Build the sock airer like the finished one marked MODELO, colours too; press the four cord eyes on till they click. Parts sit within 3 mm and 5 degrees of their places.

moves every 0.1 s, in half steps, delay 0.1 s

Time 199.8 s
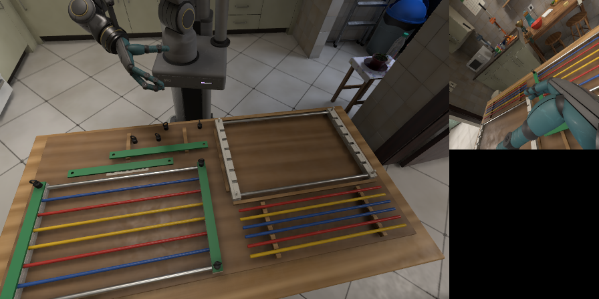C555 R468583368599516501495537407080t513490603i518589604m503590605e456531453

hold
Rm500499500
Ri498500500m500484499
Ri496500500m500463488
Ri496500500m501453468
Ri497500500m502464463
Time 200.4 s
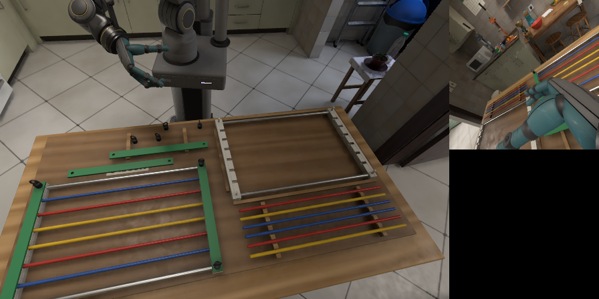C555 R468583368599516501495537407073t513490603i515589604m503562599e456531453

Rm501484473
hold
Rm500498494
Rm500499495
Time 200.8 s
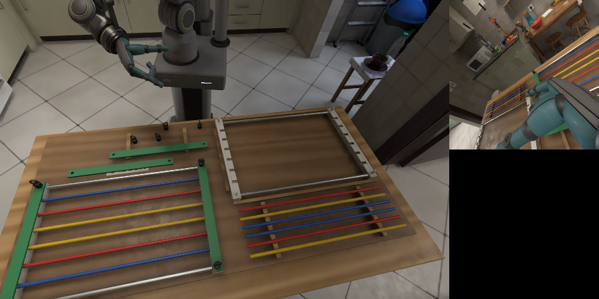C555 R468583368599516501495537407061t513490603i513589604m505537566e456531453

B500503501
B501510503
R501500499 B503520506
B504530510
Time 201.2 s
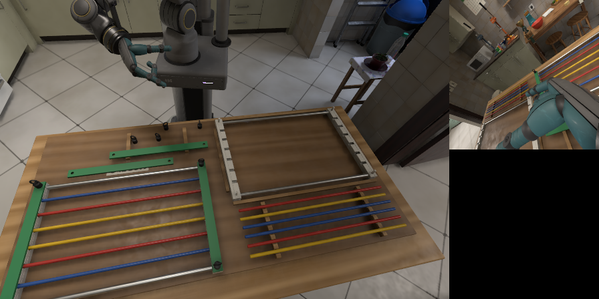C555 R470582368599515501495537407060t513489603i513589604m505536562e458531453

B505540513
B506548515
B507555517
B508560519
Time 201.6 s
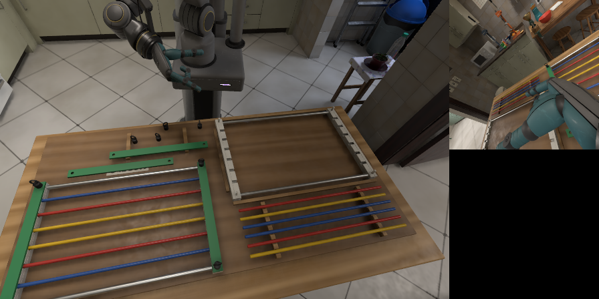C555 R493583366599516505499537407060t513489603i513589604m505536562e475531450

B508565521
B508568521
B508569522
B508569522
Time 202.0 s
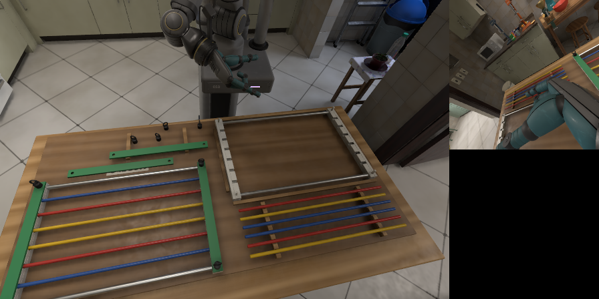C555 R528583364598516511505537407060t513489603i513589604m505536562e504531447

B508567521
B508564520
B507558519
B506552517
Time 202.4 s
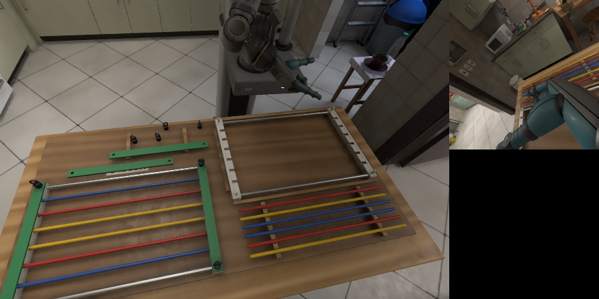C555 R563583364597516517510537408060t513489603i513589604m505536562e534531446

B505545514
B505537511
B504527508
B502517505
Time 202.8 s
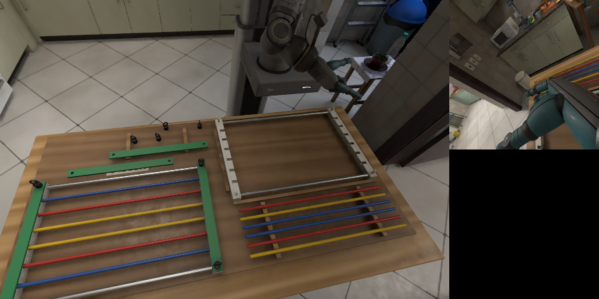C555 R586583366596516521514537408060t513489603i513589604m505536562e555531447

hold
hold
hold
hold
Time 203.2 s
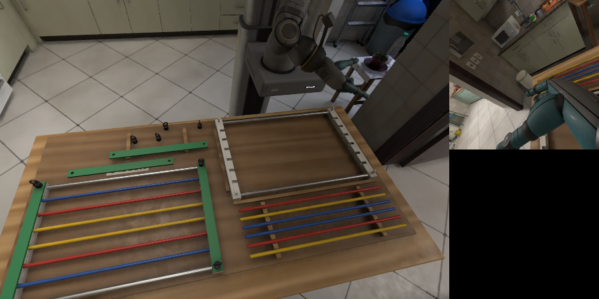C555 R589583366596516521514537408060t513489603i513589604m505536562e560531447

hold
R499502499
R499512499e500512500
R499526499e500526500
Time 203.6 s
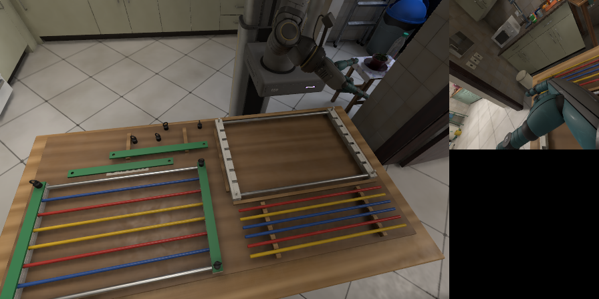C555 R589583366596516522515537408060t513489603i513589604m505536562e560531447

R500542500e500542500
R500554500e499550499
R499564499e497554494
R500560497e498554496
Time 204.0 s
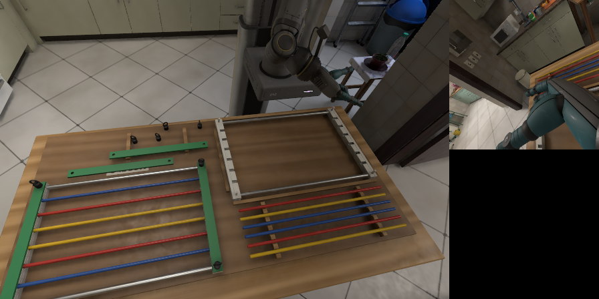C555 R589590367596516521514537408060t513489603i513589604m505536562e560537447

R500556497e500552497
R500550500e500552500
R500550500e500552500
R499550499e501552501
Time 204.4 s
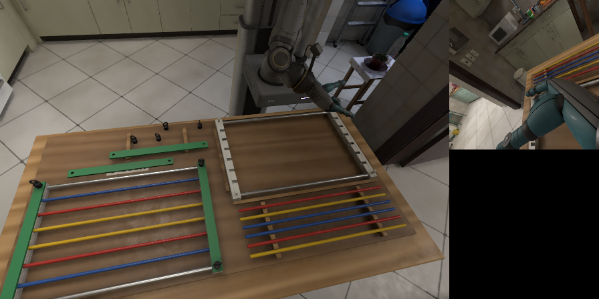C555 R589600366596516522515537408060t513489603i513589604m505536562e559546446

R500550500e501552501
R499552499e500552500
R500552500e500552500
R499550499e500552500
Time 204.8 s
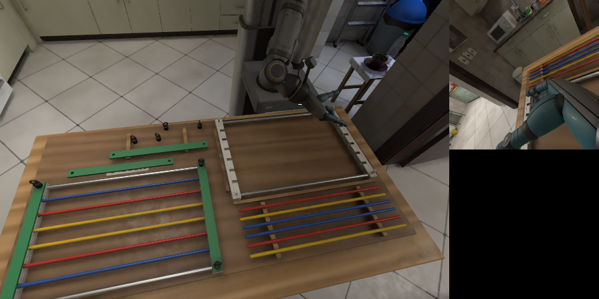C555 R589609366596516522515537408060t513489603i513589604m505536562e560555446

R499550499e500552500
R499546499e500552503
R500538500e502550507
R500524500e503534506
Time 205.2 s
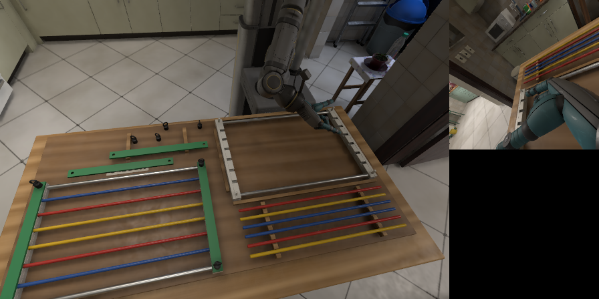C555 R589618366596516522515537408060t513489603i513589604m505536562e560565446

hold
hold
hold
R498502496
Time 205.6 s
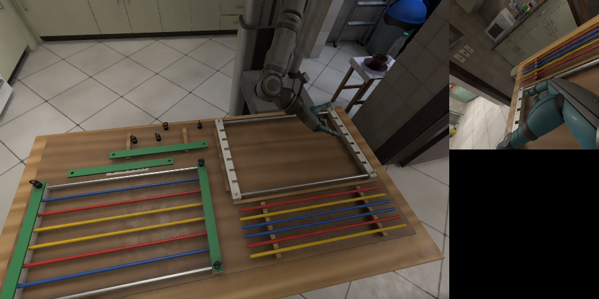C555 R589620367596516522515537408060t513489603i513589604m505536562e560569447

R494504480t500506501i500495501
R489508462499500501500t500511501i500489501
R481514438493500507500t500512501i500488501
R475516424483500515500t500513500i500487500
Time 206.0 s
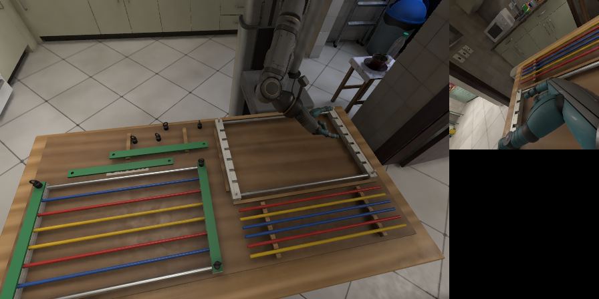C555 R587621363596516522514536408049t513497604i513580605m505536562e559569445

R471516412477500522500t500512500i500487500
R469516407474500525500t500512500i500488500
R471518406472500526500t500513500i500488500
R469518407471500528500t500511500i500488500
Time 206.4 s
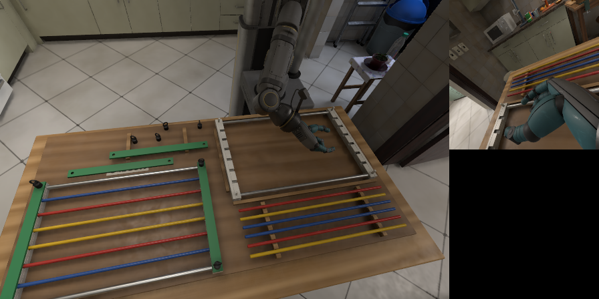C555 R582624348593531519511526404027t513511605i513565605m505536562e555573434

R471518409470502529500t500508500i500489500
R472516407470502529500t500509500i500495500
R472516407471502528500t500503500i500496500
R471520409471500528500t500504500
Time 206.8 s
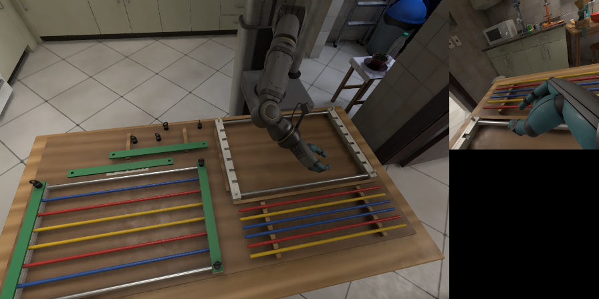C555 R577628332586549512508510401010t513522605i513555605m505536562e553579425

R474530414471500528500t500503499i500495499
R477542423471500528500t501515496i502485495m501501498
R484552447477502525500t500503499i500497499m500501500
R491554472482502519500t501509498i501493498m500500499
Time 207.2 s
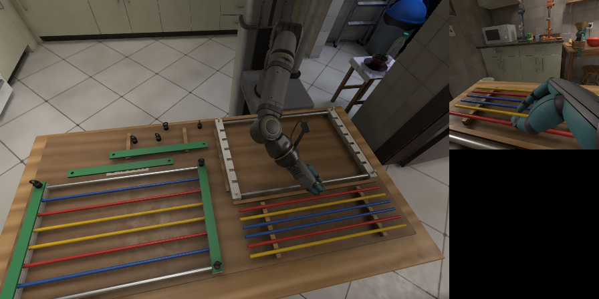C555 R572634317577564503509495400000t513531603i514545603m505537561e551586415

R497538492t499494502i498508503m500500501
R499520499m500500501
R500506500499500501500i499507502
hold
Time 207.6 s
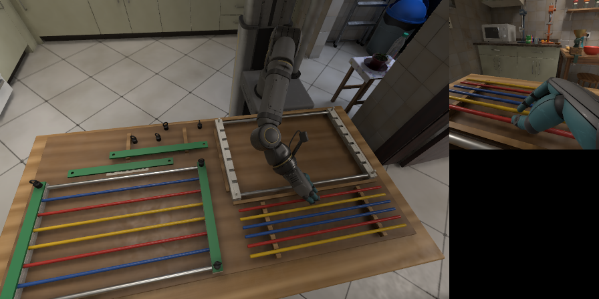C555 R571640315573569499508490401003t513528604i513551605m505537562e551589413

hold
R500512500
R499524499
R499532499
R499528499
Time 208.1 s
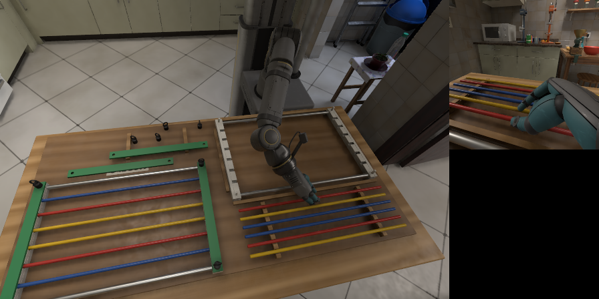C555 R572642315572569499509490401006t512526605i513552606m505537562e550589413

R500518500
hold
hold
hold
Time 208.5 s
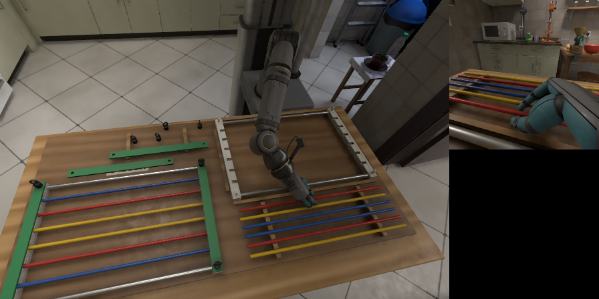C555 R571646314572569499509490401006t512526605i513552606m505537562e550590412

R500500500t500504500i500496500
Rt500506500i500494500
Rt500506500
Rt500506500i501493500
Rt501502499i501496499
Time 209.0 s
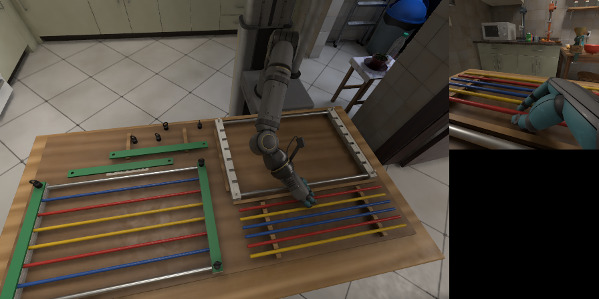C555 R571646314572569499509490401000t512530605i513548606m505537562e550590412

Rt501503498i501496498m500500499
Rm500500498
Rt500503499
Rm500500498
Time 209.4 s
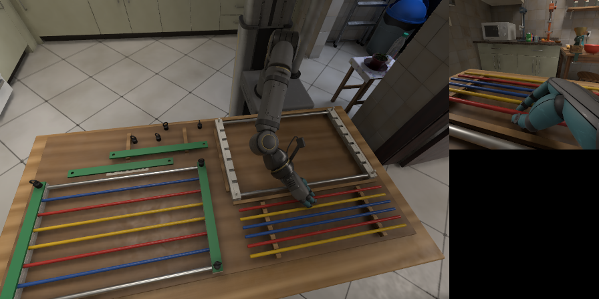C555 R571646314572569499509490401000t513530604i514547606m505537561e550590412

hold
hold
Ri500497499m500499500
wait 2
Rm500499500
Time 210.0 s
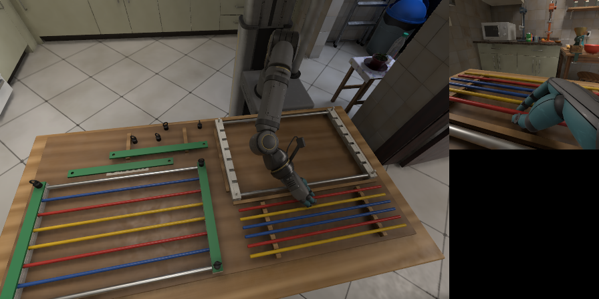C555 R571646314572569499509490401000t513530604i513548605m505536560e550590412

hold
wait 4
R500484500
R499466501
R497442509
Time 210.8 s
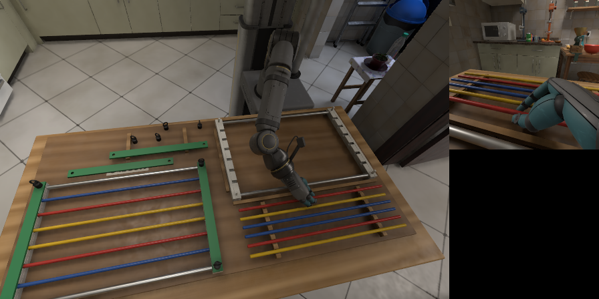C555 R571645314572569499509490401000t513530604i513548605m505536560e550590412

R496428521503500500500
R490434551504500501500
R484452578507500501500
R479474598507500501500
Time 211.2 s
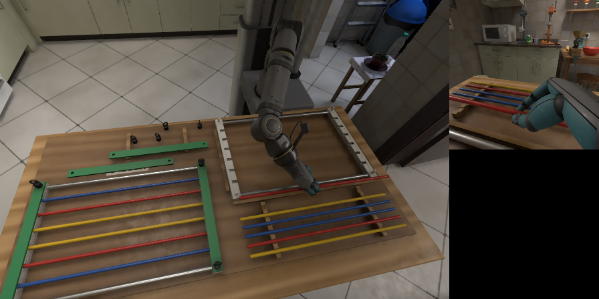C555 R571634320572569500508491401000t513530604i513548605m505536560e551585417

R479490607507500501500
R477498611507500501500
R479500612507498501500
R477500614507498501500
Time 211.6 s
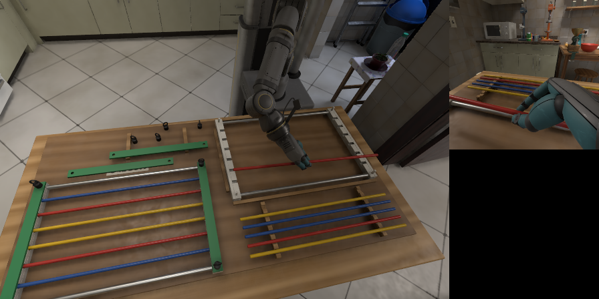C555 R567632338572570502508495400000t513530604i513548605m505536560e553575430

R477500614507498501500
R476500612507498501500
R477502611509498503500
R479510607509498503500
